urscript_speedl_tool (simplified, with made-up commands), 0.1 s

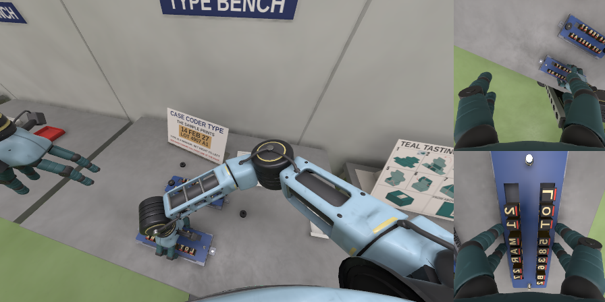R -170 589 128, 0 100 0, -26 0 -97, 76, tips 19 -45 131, 19 46 131, -19 46 131, -19 -46 131. L -388 304 189, 0 100 0, 99 0 17, 112, tips 19 66 131, 19 -66 131, -19 -66 131, -19 66 131. Base. Camera 620, 0 74 67, 100 0 0

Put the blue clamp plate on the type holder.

right: speedl(in_tool([-0.001, 0.001, -0.004, 0.00, 0.00, 0.00]), a=5)
right: rq_move(69)
right: set_thumb([0.000, -0.024, -0.001])
right: set_index([0.000, 0.026, -0.001])
right: set_middle([0.000, 0.025, -0.001])
right: set_ring([0.000, -0.025, -0.001])
left: speedl(in_tool([0.000, 0.000, 0.000, 0.00, 0.00, 0.00]), a=5)
left: rq_move(0)
left: set_thumb([0.000, 0.000, 0.000])
left: set_index([0.000, 0.000, 0.000])
left: set_middle([0.000, 0.000, 0.000])
left: set_ring([0.000, 0.000, 0.000])
set_base([0.000, 0.000, 0.00])
